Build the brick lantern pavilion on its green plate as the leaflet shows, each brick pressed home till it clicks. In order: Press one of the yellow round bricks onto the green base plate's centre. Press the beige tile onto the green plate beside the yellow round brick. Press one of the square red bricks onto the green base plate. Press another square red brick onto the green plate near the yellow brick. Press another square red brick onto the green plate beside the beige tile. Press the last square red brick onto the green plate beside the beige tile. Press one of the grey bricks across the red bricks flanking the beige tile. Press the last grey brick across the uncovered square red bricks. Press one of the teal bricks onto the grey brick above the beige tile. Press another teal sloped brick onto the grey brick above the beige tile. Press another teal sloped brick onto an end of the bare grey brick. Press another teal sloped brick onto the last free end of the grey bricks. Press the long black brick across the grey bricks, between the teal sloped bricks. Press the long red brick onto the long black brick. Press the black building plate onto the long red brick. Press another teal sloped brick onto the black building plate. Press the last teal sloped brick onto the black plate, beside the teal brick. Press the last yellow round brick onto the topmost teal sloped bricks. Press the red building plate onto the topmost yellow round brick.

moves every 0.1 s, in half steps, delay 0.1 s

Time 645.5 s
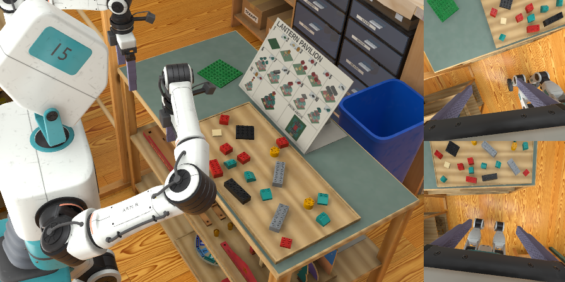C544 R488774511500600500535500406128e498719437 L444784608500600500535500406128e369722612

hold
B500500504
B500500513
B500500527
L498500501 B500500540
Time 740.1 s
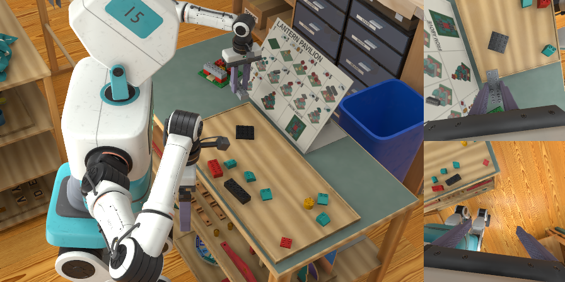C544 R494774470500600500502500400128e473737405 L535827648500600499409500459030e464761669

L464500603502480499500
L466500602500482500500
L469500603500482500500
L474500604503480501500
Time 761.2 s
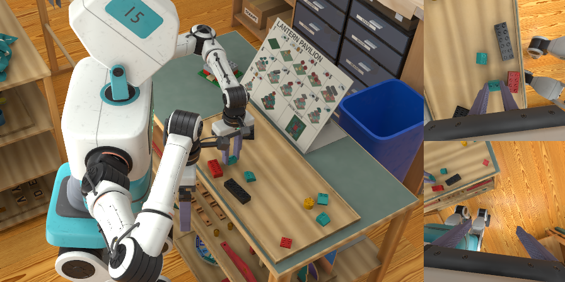C544 R494774470500600500502500400128e472737405 L527840574500600500414500450030e502772645

L490434572500494500500
L488452592501492502500
L485470603501492502500
L486484605501494502500
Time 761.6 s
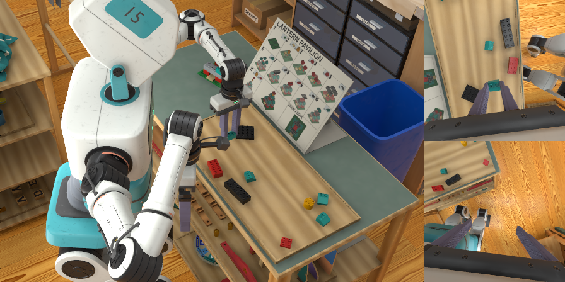C544 R494774470500600500502500400128e472737405 L525825588500600499416500446030e492765655

L485492607501494502500
L485498607502494499500
L485500607502494499500
L485500607503494501500
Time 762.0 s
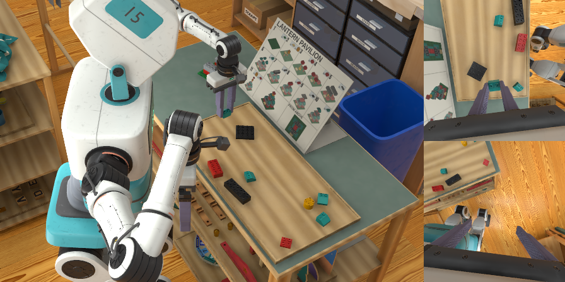C544 R494774470500600500502500400128e472737405 L522822612500600499419500442030e471763667

L485500607503492501500
L485500607502492499500
L485500607500494500500
L485500607501494502500
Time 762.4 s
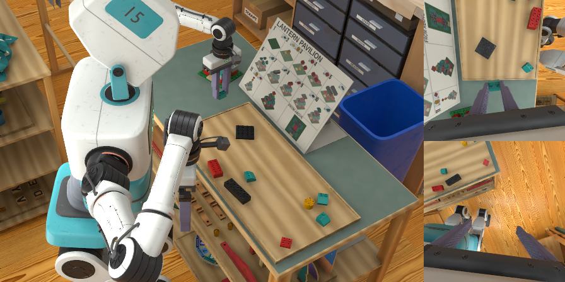C544 R494774470500600500502500400128e472737405 L519822636500600500422500438030e452761672

L487500606503494501500
L487500606502494499500
L485500607502494499500
L485502607502492499500
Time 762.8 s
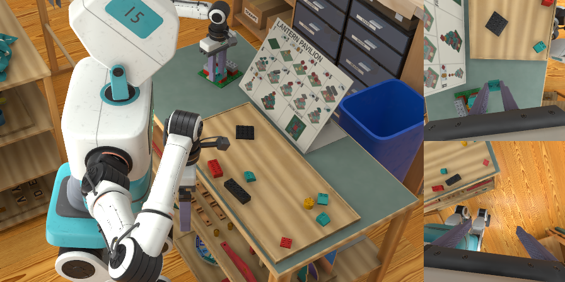C544 R494774470500600500502500400128e472737405 L515822659500600499425499434030e441759672

L485504607502492499500e485502502
L484508606503494501500e491504500
L486512602503494501500e500504500
L489518587502494499500
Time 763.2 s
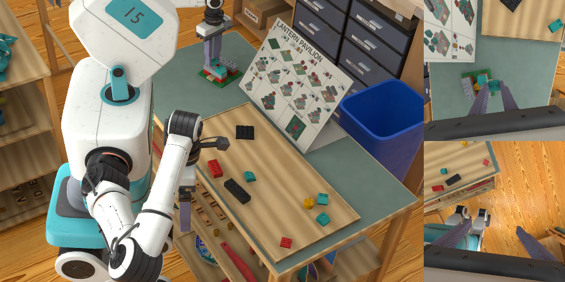C544 R494774470500600500502500400128e472737405 L512823683500600499428499430030e438759672

L493524564502496499500
L496524537
L500522512503498501500
L501516502
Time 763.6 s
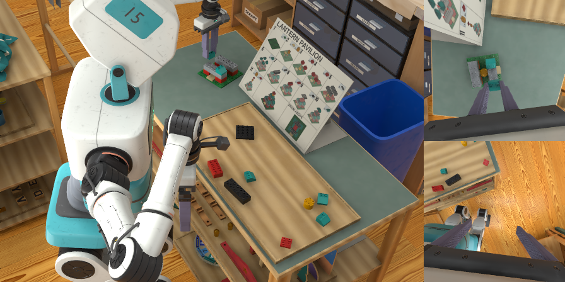C544 R494774470500600500502500400128e472737405 L510828698500600499430500428030e439759672

L502512499
L502508499
L499506498
hold
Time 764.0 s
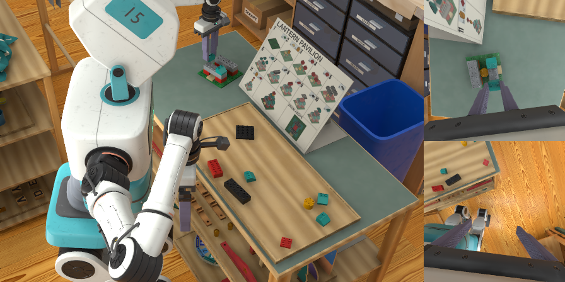C544 R494774470500600500502500400128e472737405 L510831698500600500431500428030e439759672

L500500500
hold
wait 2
L500514500
L500526500
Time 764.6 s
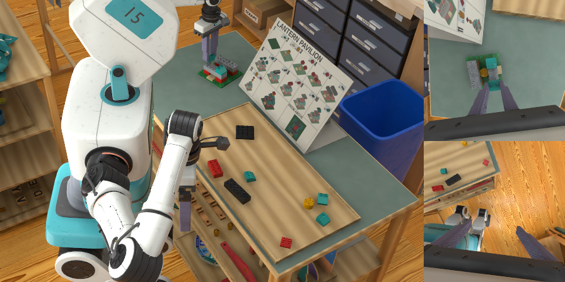C544 R494774470500600500502500400128e472737405 L510831698500600500431500428030e439759672

L502526499
L502518499
L500514500
L498510501
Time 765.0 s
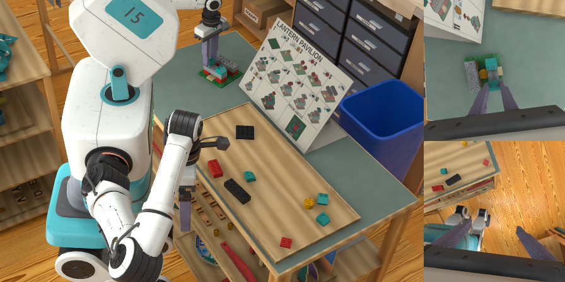C544 R494774470500600500502500400128e472737405 L510836698500600500431500428030e440760672

L500506500
hold
hold
L500512500
L498520501
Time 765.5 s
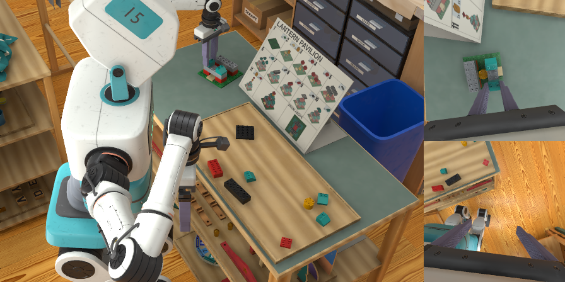C544 R494774470500600500502500400128e472737405 L510837698500600500431500428030e440760672

L498522501500502500500
hold
L500510500
L498502501
L498500501
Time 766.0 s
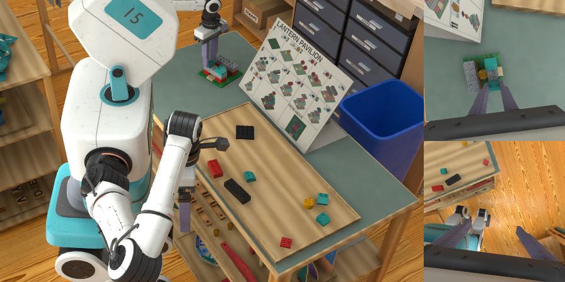C544 R494774470500600500502500400128e472737405 L510838698500600500431500428030e440760672

hold
L500500500
hold
L500500500500500500510
L500500500500500500509
hold
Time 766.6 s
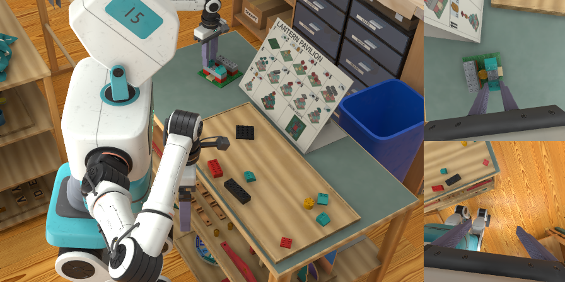C544 R494774470500600500502500400128e472737405 L510838698500600501430500428030e440760672

hold
L500498500
L500490500
L502476496500498500500
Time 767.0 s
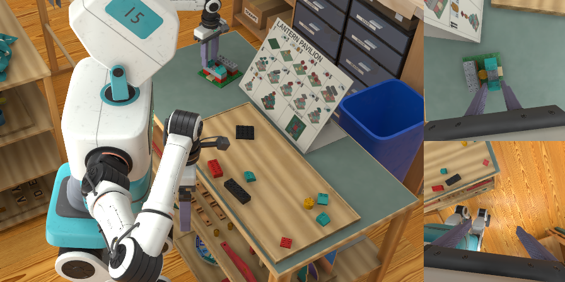C544 R494774470500600500502500400128e472737405 L510837698500600500430500428039e440760672

L507460475500492500500
L512452447500486500504
L517464421500482500500
L524480404498480501506
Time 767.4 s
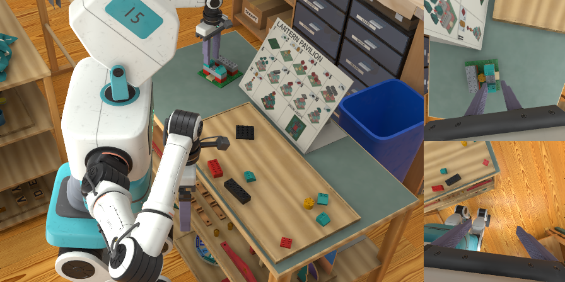C544 R494774470500600500502500400128e472737405 L512829690500600501436501423039e439759672

L526490396498478501500
L525496394498478501508
L525498394498478501500
L525500394498478501500
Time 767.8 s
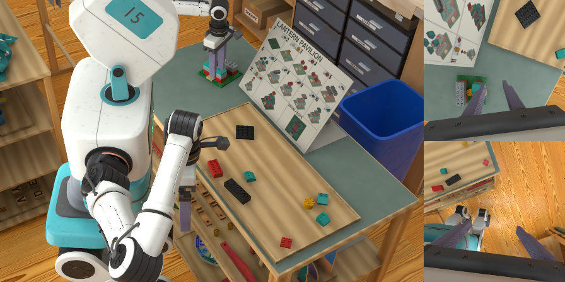C544 R494774470500600500502500400128e472737405 L517827667500600501449501414047e441759672

L525502394497478499500
L526502396497478499504
Re500500500 L526500396498478501500e562504492
L525500394498478501500
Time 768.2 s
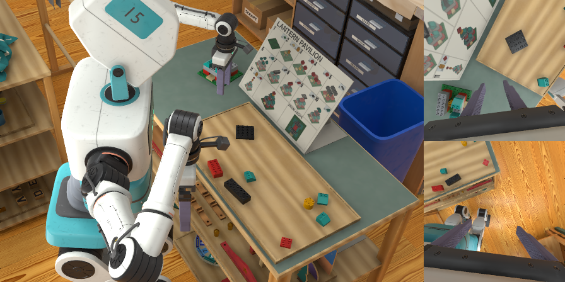C544 R494774470500600500502500400128e472737405 L523827644500600500465500407051e451762672

L528498395499478498500
L525502394498478501504
L525500394498476501500
L526500396497476499500
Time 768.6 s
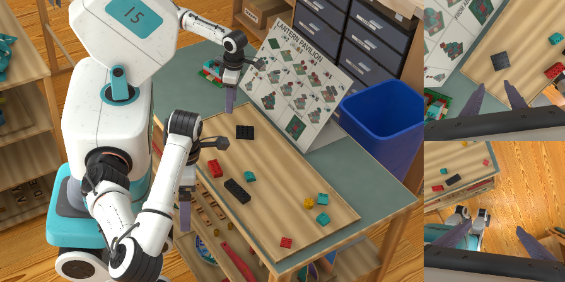C544 R494774470500600500502500400128e472737405 L529827620499600501481501402055e468763668

L526500396499478498500
L525500394500478500500
L525500394498478501500e584500441
L526502396497478499500
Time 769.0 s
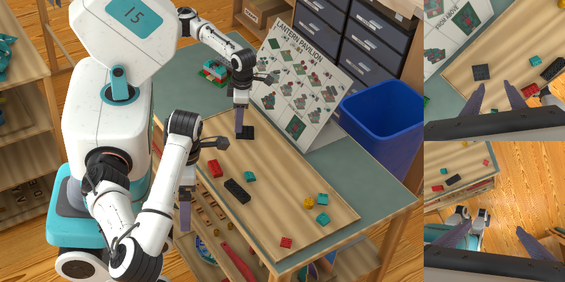C544 R494774470500600500502500400128e472737405 L534827597499600501498501400055e488765658

L524504397499478498500
L524508397499478498500
L527516397499478498500
L524526404497480499500
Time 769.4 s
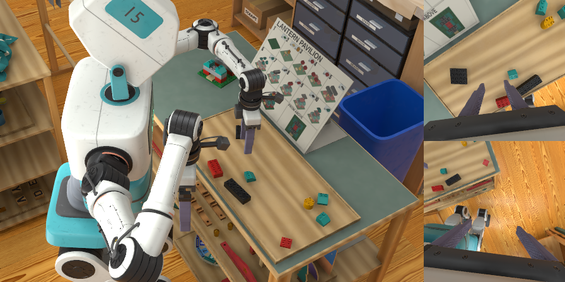C544 R494774470500600500502500400128e472737405 L540828574500600501515501401055e504766642

L518538426497482499500
L510546453499486498500e518518462
L506538478499492498500e508510482
L502524495
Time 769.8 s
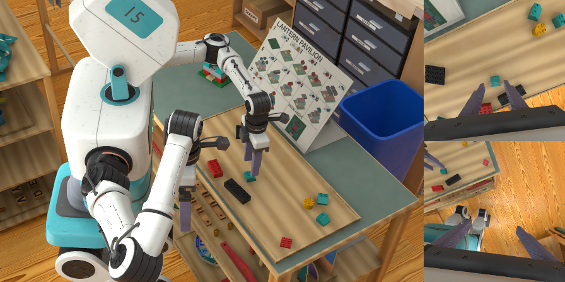C544 R494774470500600500502500400128e472736405 L543836559500600501527501404055e513770628

L500514500
L501510502
L501506502
hold
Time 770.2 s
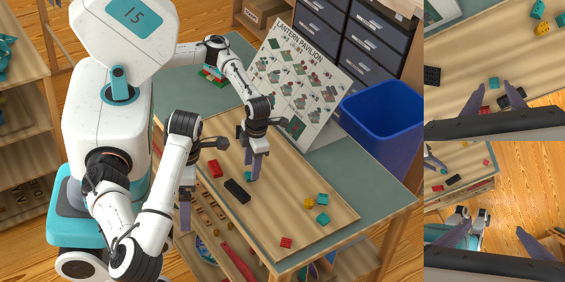C544 R494774470500600500502500400128e472737405 L543840559500600500528500404055e513772628

hold
L500516500500502500490
L501530502
L501528502
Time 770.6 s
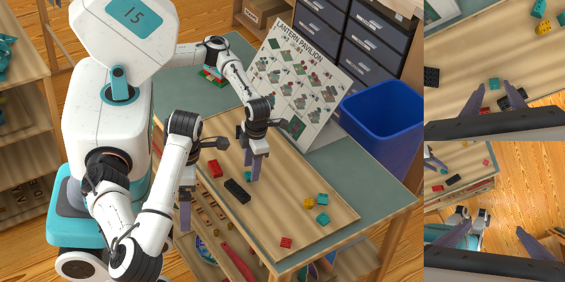C544 R494774470500600500502500400128e472737405 L543842559500600500527500404055e513772628

L500520500
L500512500
L500506500500500500493
L500504500
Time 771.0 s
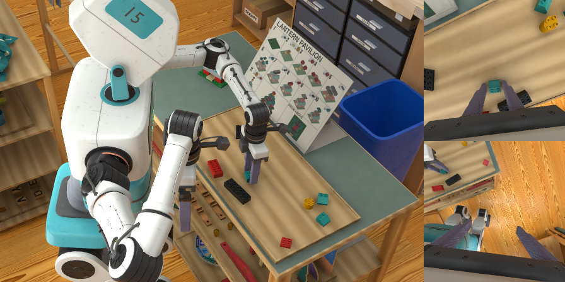C544 R494774470500600500502500400128e472737405 L543846559500600500527500404038e512775628

hold
L500500500
L500500500500500500462
hold
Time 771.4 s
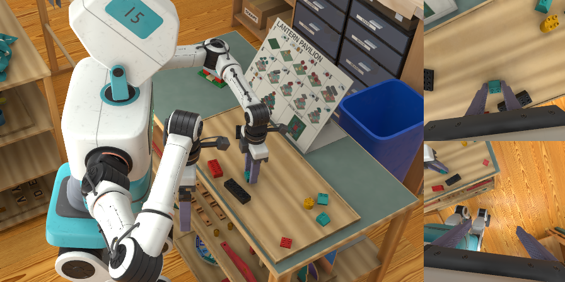C544 R494774470500600500502500400128e472737405 L543846559500600500527500404031e512775628

hold
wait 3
L500488500
L500472500
L499444507500506500500
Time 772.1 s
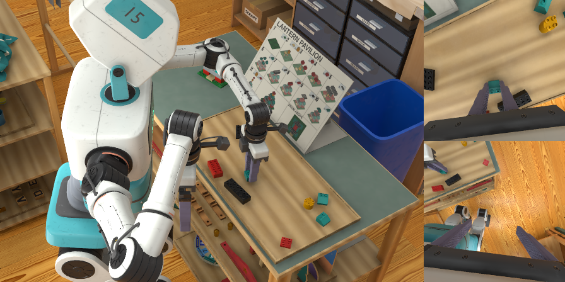C544 R494774470500600500502500400128e472737405 L543844559500600500527500404030e512775628

L499420519500512500500
L495418544500516500500
L493432573501520502500
L493454593501522502500e458470568
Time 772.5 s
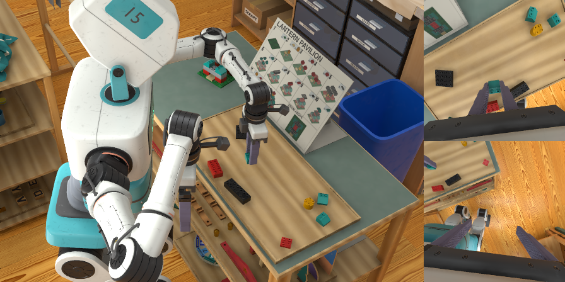C544 R494774470500600500502500400128e472737405 L543828566501600500517500402030e511768633

L492470603501522502500
L491484606500522500500
L492492608500522500500
L490498609503522501500
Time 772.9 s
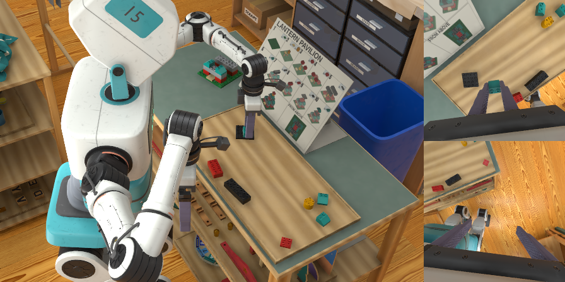C544 R494774470500600500502500400128e472736405 L541822589501600499500499400030e499764649

L490500609503522501500
L491500611501522502500
L491500611501522502500
L492500608502522499500
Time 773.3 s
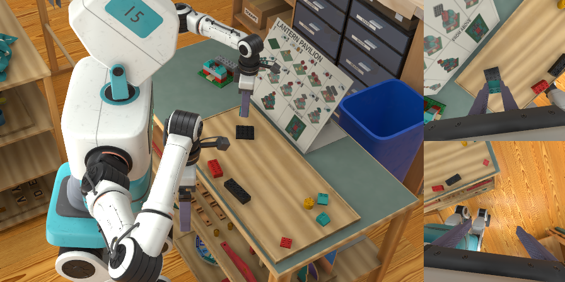C544 R494774470500600500502500400128e472736405 L539822614500600499483499401030e484763661

L492500608502522499500
L490500609502522499500
L491500611502522499500
L493500610503522501500
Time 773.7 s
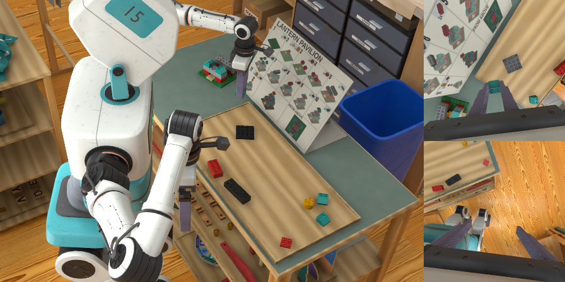C544 R494774470500600500502500400128e472736405 L537822638500600499467499406030e470763668

L492500608503522501500
L492502608502522499500
L492500608500522500500
L492500608502522499500
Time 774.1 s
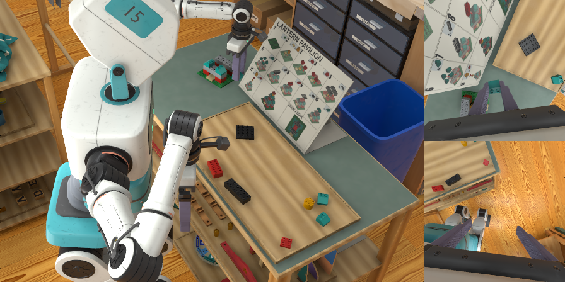C544 R494774470500600500502500400128e472736405 L535822662500600499452499412030e461762670

L492504608502524499500
L490508609502524499500
L492512603502522499500
L495518588503518501500e513498499
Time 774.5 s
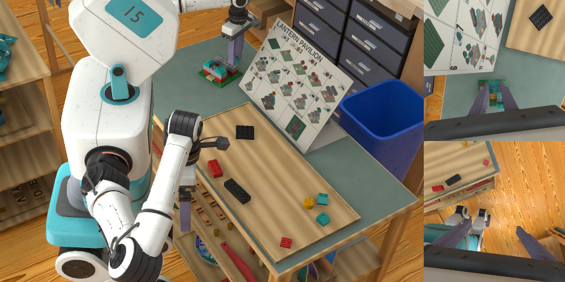C544 R494774470500600500502500400128e472736405 L533824686500600499437499422030e460762670

L498524565503514501500e516498496
L500524537503510498500
L501522513
L501516502
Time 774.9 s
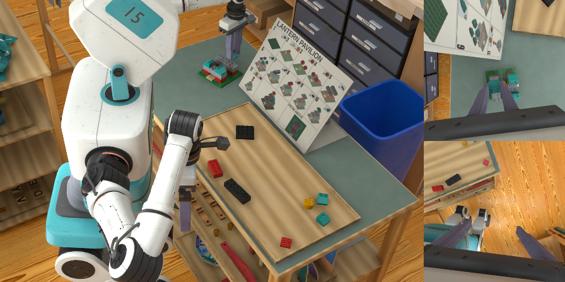C544 R494774470500600500502500400128e472737405 L532829698500600500430500429030e463762670

L501512497
L502508499
L500504500
hold
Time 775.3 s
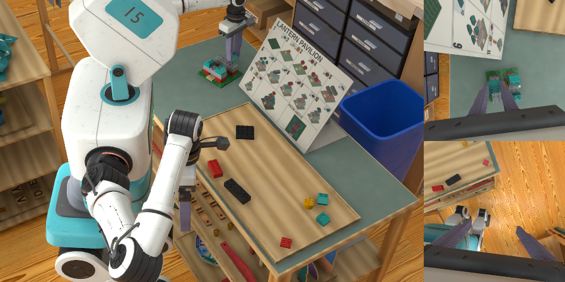C544 R494774470500600500502500400128e472737405 L532831698500600500430500429030e462763670

hold
hold
L500516500
L502530499
L502528499
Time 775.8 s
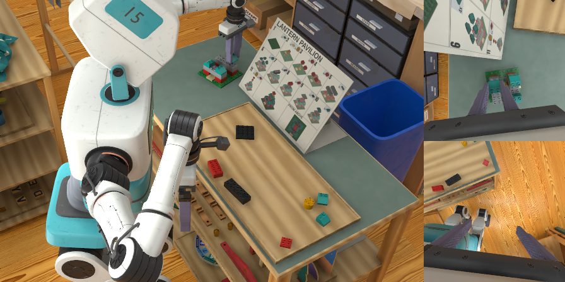C544 R494774470500600500502500400128e472737405 L532833698500600500430500429030e462763670

L500520500
L500514500
L500510500
L500506500
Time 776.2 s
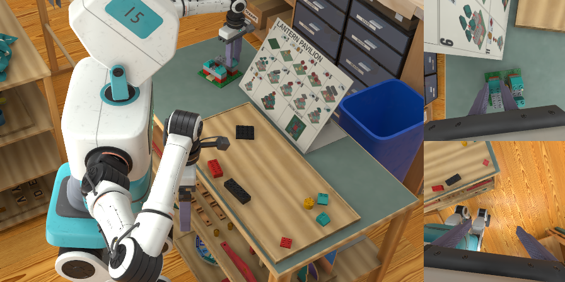C544 R494774470500600500502500400128e472737405 L532837698500600500430500429030e463764670

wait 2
L500514500
L500520500
L500522500
hold
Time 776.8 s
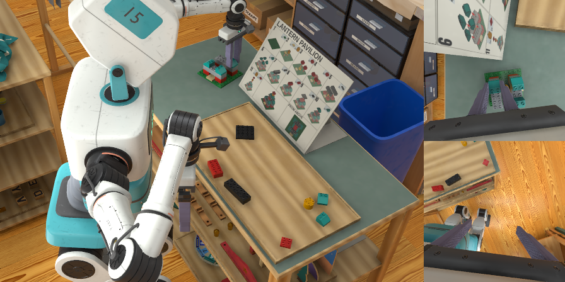C544 R494774470500600500502500400128e472737405 L532838698501600500430501429030e463764670

L500512500
L500504500
L500502500
hold
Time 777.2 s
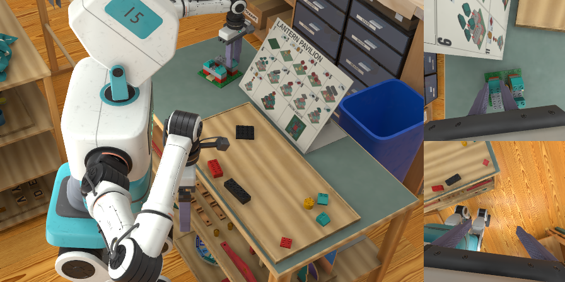C544 R494774470500600500502500400128e472737405 L532838698500600500430501429030e463765670

hold
L500502500498500501510
L500502500498500501509
L500502500500500500500
hold
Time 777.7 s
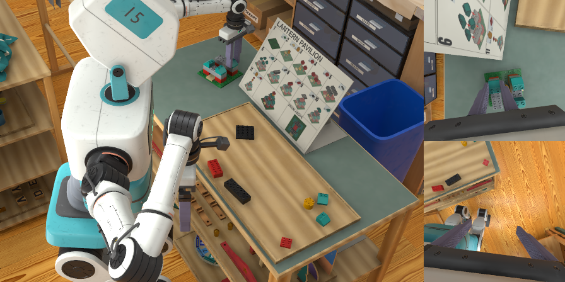C544 R494774470500600500502500400128e472737405 L532838698500600500430500429030e463765669

hold
L500500500
L500492500
L500478500
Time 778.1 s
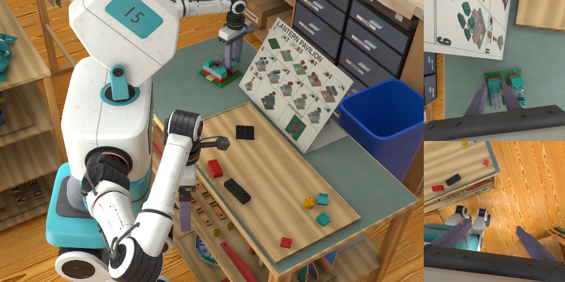C544 R494774470500600500502500400128e472737405 L532838698500600500430500429039e463765670

L493460495500504500508
L479444484500512500500
L466448464500520500516
L456474442500524500500
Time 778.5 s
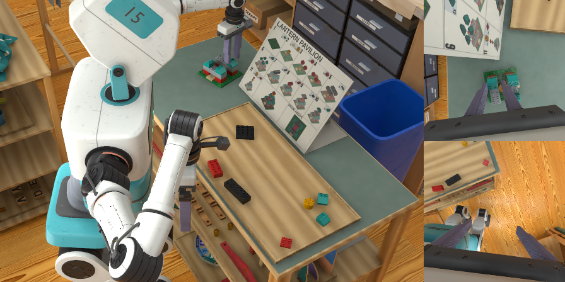C544 R494774470500600500502500400128e472737405 L530830696500600500427500432039e460763670

L465494430498522501500
L488500431498518501500
L508500445498514501500
L512502464498510501500
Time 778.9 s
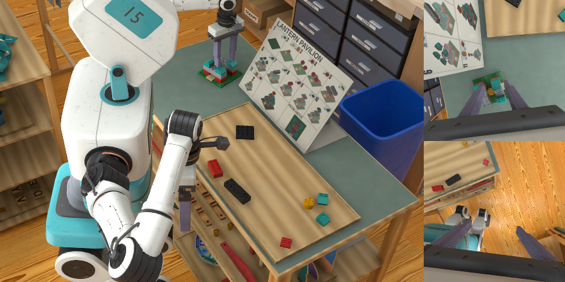C544 R494774470500600500502500400128e472737405 L524826683501600501417501444055e449761672

L509502479498506501500
hold
L501500497
hold
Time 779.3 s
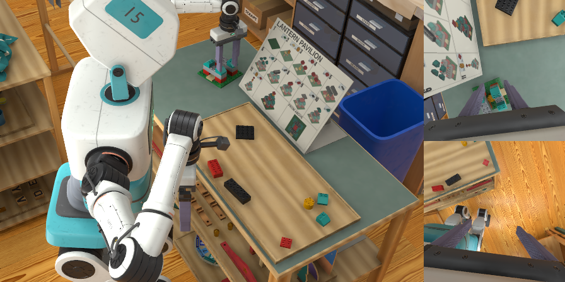C544 R494774470500600500502500400128e472737405 L526827678500600500414500449055e451761672

hold
B500500505
B500500519
L498500501 B500500537
R501500502 L498502504 B500500550
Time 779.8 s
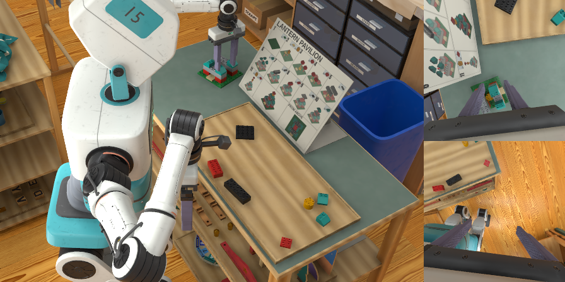C544 R495774472500600500505500400128e475737406 L522826679500600500415500447055e447761672

B500500556
R501500502 L498500501 B500500554
B500500544
B500500527
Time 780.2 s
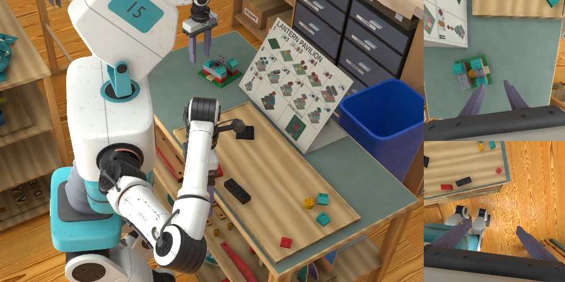C544 R505774483500600500521500402128e496737415 L497827692500600500425500434055e424761673

R499500498 L503500498
L505500497
hold
hold
